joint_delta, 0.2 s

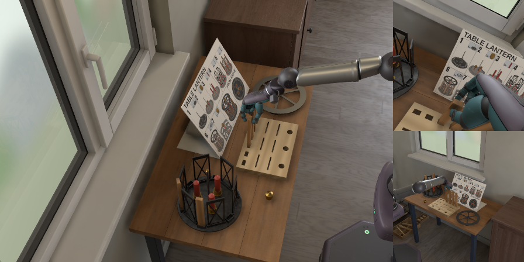R joints 68 64 70 83 -52 34 10, 642 -188 185, 6 26 -96, 100 -6 4, 8, tips 15 30 124, 15 63 126, 6 43 74, -10 40 66, -21 40 59. Torso joints 595. Base. Camera 411 1055 1631, 22 -60 -77, -96 -28 -5

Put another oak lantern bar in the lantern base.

R501503498503494495503494t500504500i501495500m500501500r500500499l500500500 B500500500
